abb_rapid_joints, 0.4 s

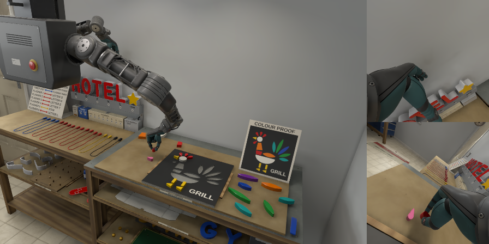R joints -31 73 -9 99 111 -53 -104, 278 -413 78, 0 0 -100, 1 100 0, 6, tips 15 31 124, 16 59 126, 7 45 63, -10 42 56. L joints 82 31 -67 110 53 -98 68, 540 61 481, 0 0 -100, -100 0 0, 96, tips 15 12 123, 21 -106 124, 4 -106 125, -13 -107 122. Torso joints 596. Base. Camera -759 -1003 737, 85 35 -38, 41 -91 7
T_ROB_R: MoveAbsJ [-31.1,73.2,-8.8,99.1,111.5,-53.4,-103.9], vmax, fine, tool0;
T_ROB_R: g_MoveTo 5.8;
T_ROB_R: Set_thumb [15.1,31.3,124.2];
T_ROB_R: Set_index [15.9,58.9,125.6];
T_ROB_R: Set_middle [6.6,45.1,62.6];
T_ROB_R: Set_ring [-9.8,42.2,55.9];
T_ROB_L: MoveAbsJ [81.6,31.2,-67.3,109.6,53.0,-98.0,67.9], vmax, fine, tool0;
T_ROB_L: g_MoveTo 96.0;
T_ROB_L: Set_thumb [15.1,12.0,123.1];
T_ROB_L: Set_index [21.1,-105.7,124.2];
T_ROB_L: Set_middle [4.0,-106.2,125.3];
T_ROB_L: Set_ring [-12.5,-106.9,121.6];
Set_torso [596.2];
Set_base [0.0,0.0,0.0];

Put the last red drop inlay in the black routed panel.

T_ROB_R: MoveAbsJ [-44.4,70.2,6.6,85.6,125.7,-46.4,-101.9], vmax, fine, tool0;
T_ROB_R: g_MoveTo 0.0;
T_ROB_R: Set_thumb [15.9,40.6,121.8];
T_ROB_R: Set_index [17.5,50.0,123.0];
T_ROB_R: Set_middle [6.6,45.1,62.4];
T_ROB_R: Set_ring [-9.7,41.4,56.5];
T_ROB_L: MoveAbsJ [81.6,31.2,-67.4,109.6,52.9,-97.9,67.9], vmax, fine, tool0;
Set_base [0.1,0.0,0.0];
